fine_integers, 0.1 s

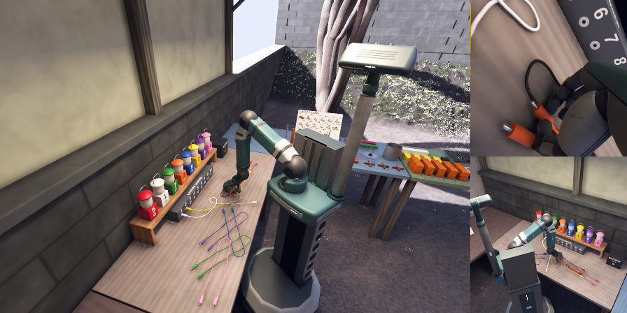R 134 -424 760, -28 -10 -95, 55 -83 -8, 2, tips 17 34 107, 19 57 107, 6 44 75. Base. Camera 815 560 1752, -51 -70 -51, -82 58 2
13357,-42439,76003,29584,9162,-4762,166,1710,3361,10723,1889,5701,10686,620,4354,7459,0,0,0

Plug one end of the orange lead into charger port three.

14002,-42936,75599,29004,8663,-4571,0,1910,3761,10623,1784,5911,10881,610,4329,7477,0,0,7
